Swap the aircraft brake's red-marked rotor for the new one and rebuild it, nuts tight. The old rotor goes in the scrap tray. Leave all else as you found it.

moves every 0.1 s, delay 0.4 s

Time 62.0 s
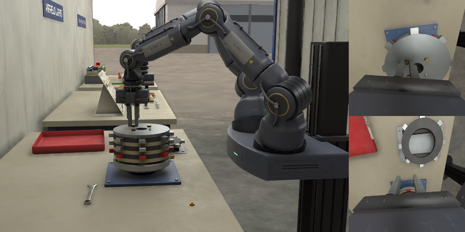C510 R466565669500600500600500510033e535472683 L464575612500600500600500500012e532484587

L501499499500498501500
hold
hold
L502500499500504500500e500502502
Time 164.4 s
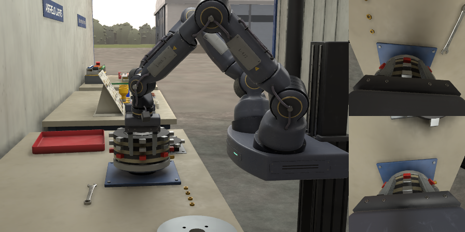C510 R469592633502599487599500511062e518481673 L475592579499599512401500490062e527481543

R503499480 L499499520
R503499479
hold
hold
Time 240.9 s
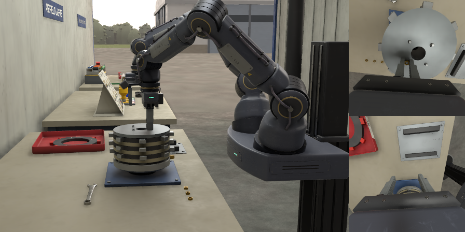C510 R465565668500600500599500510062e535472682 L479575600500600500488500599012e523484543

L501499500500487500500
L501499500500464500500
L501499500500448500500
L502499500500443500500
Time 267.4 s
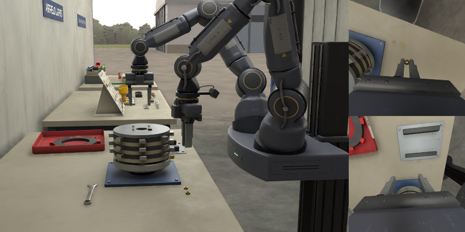C510 R465565668500600500599500510062e535472682 L508575551500600500539500408012e563462536

L469500543500465501500
L469500542501465501500
L470500542501466501500
L470500541500466501500
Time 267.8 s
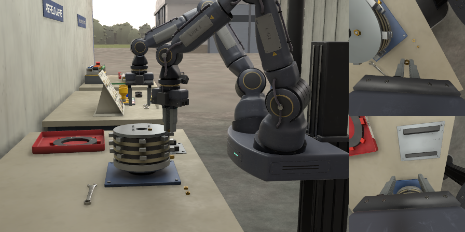C510 R465565668500600500599500510062e535472682 L495569569501600500584499445012e554463549

L469499542500465501500
L470499541500466501500
L473500538500469501500
L477501532501473501500
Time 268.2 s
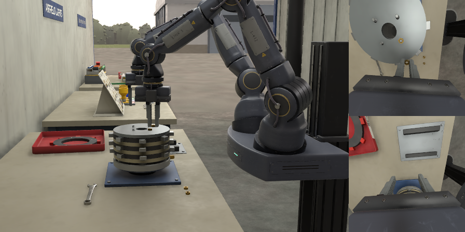C510 R465565668500600500599500510062e535472682 L481570588500600500600500495012e544468566

L485506520501482500500
L494511508500493500500
L499508501500498501500
hold
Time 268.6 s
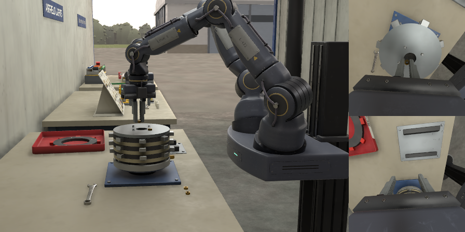C510 R465565668500600500599500510062e535472682 L468570607500600499590501544012e536479584

hold
hold
hold
hold
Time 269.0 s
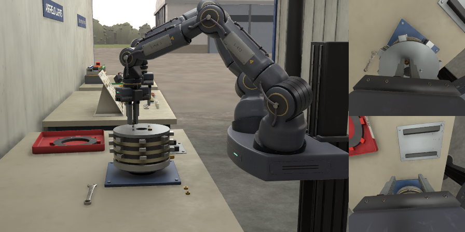C510 R465565668500600500599500510062e535472682 L463573613500600499581501559012e533485589

hold
L502499498
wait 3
L501501499501500500500
L501504498501500499500
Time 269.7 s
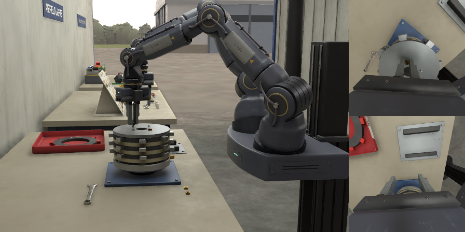C510 R465565668500600500599500510062e535472682 L464573612500600499581501559012e533484589

L502503498
hold
hold
L501500499500524500500
L501500498500548500500
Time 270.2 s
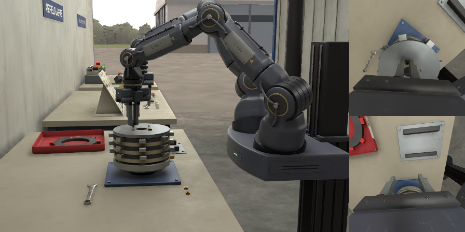C510 R465565668500600500599500510062e535472682 L464574612500600500581500559013e532485588

L501500498501556500500
L501500498501557500500
L501500498500556500500
L501500498500557500500
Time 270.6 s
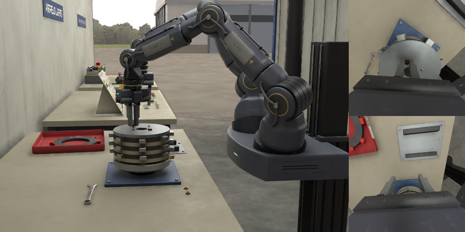C510 R465565668500600500599500510062e535472682 L464574612500600500589500546012e532484587

L501500498500558500500
L501500498500557500500
L501500498500557500500
L501500498500558500500
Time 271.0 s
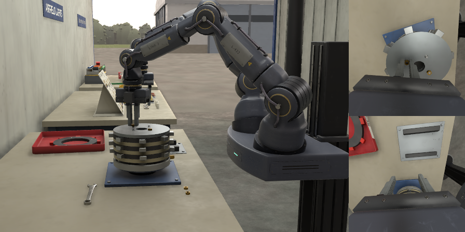C510 R465565668500600500599500510062e535472682 L464574612500600500593500463012e529484580

L501500498500557500500
L500500498500556500500
L500500499500556500500
L500500499500558501500
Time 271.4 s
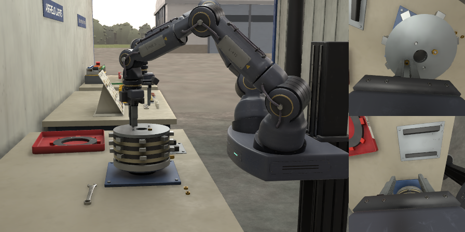C510 R465565668500600500599500510062e535472682 L464574612501600500531500405012e525485574

L500500499500557501500
L500500499500557500500
L501500499500557500500
L501500499500556501500
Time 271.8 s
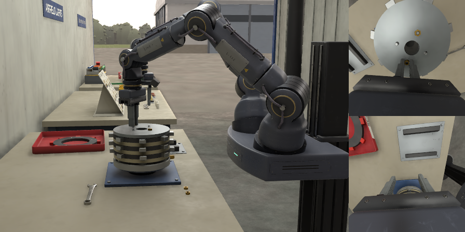C510 R465565668500600500599500510062e535472682 L464574612501600500447500415012e522487568

L501500499500557500500
L501500499500557500500
L501500499500558500500
L501500499500557500500
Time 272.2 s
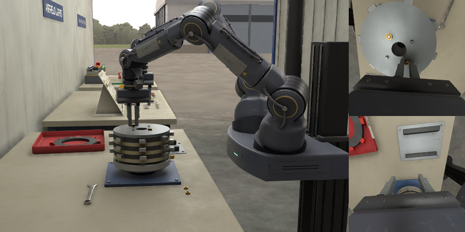C510 R465565668500600500599500510062e535472682 L464574612500600499401500486012e519489563

L501500499501556500500
L501500499501553500500
L501500499500532500500
L501500499500512500500
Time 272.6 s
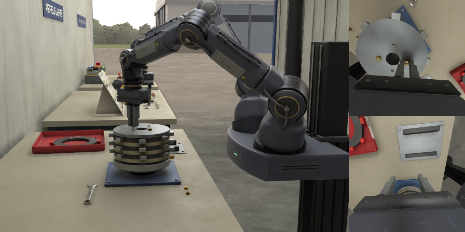C510 R465565668500600500599500510062e535472682 L464574612500600499426500568012e516492558

hold
hold
L501500499500500500510
L501500499500500500507
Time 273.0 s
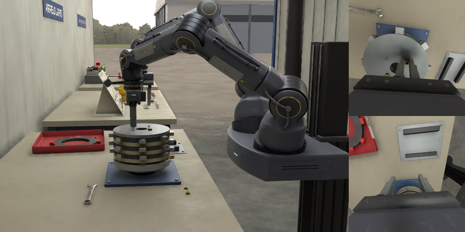C510 R465565668500600500599500510062e535472682 L464574612500600500488500599012e514495555

hold
hold
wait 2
L501498499500496501500
L501498499500476501500
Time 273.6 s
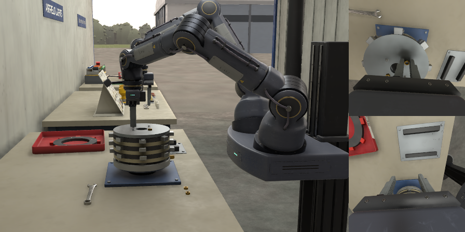C510 R465565668500600500599500510062e535472682 L464575612500600500490500599021e514495555

L502499500500454500500
L502500500500444500500
L501499499500443500500
L501499499500443500500
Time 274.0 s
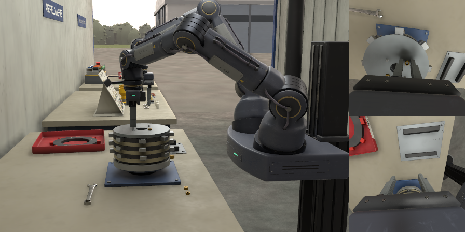C510 R465565668500600500599500510062e535472682 L464574612499600500482500598019e514495555

L501499499500443500500
L501499499500442500500
L501499499500443500500e504496509
L501499499500444500500
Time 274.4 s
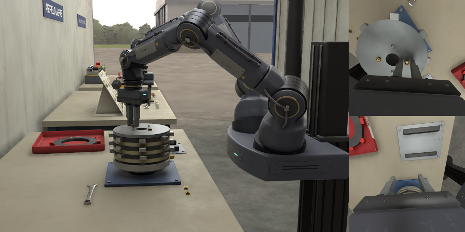C510 R465565668500600500599500510062e535472682 L464575612500600500416500554019e517491559

L501499499500444500500
L501499499500442501500
L501499500500443501500
L502499499500443500500
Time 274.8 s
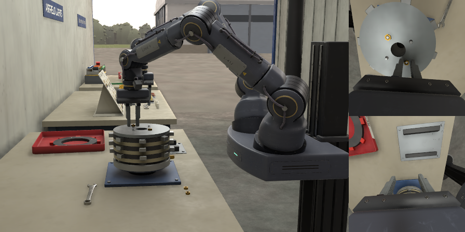C510 R465565668500600500599500510062e535472682 L464575612500600500405500469019e519489563

L502499499500442500500
L501499499500443500500
L501500499500442500500
L501500499500444500500
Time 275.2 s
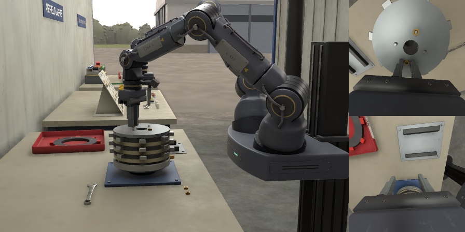C510 R465565668500600500599500510062e535472682 L464575612500600499462499407019e522486569

L501499500500444500500
L501499500500443500500
L501499499500443501500
L501499499500444501500
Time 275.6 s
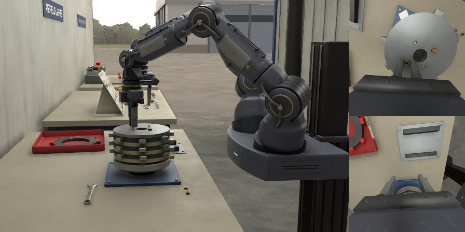C510 R465565668500600500599500510062e535472682 L464575612501600499548499412019e526485575

L502499499500442500500
L502500499500444500500
L501500499500447500490
L501499499500467500500
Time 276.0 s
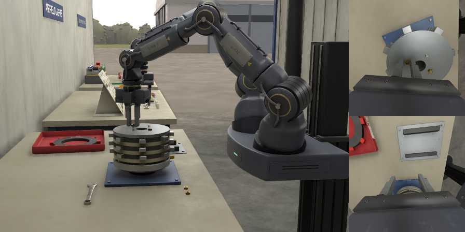C510 R465565668500600500599500510062e535472682 L464574612500600500598500479019e529484581

L501499499500489501500
L501499499500498501500
hold
L501499499500500500495
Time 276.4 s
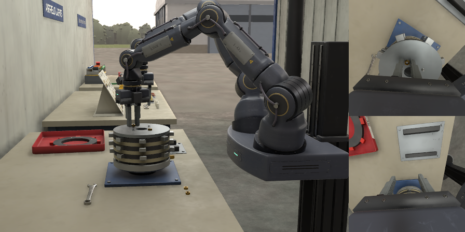C510 R465565668500600500599500510062e535472682 L464575612501600500583499556019e532485588

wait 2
L501499499500504500504
L501499499500525500500
L501499498500546500500
L501499498501555500500
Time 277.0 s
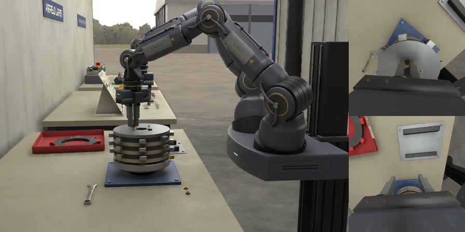C510 R465565668500600500599500510062e535472682 L464575612500600500581500559012e532485589

L501499498500556500500
L501499498500557500500
L501499498500558500500
L501499498500557500500
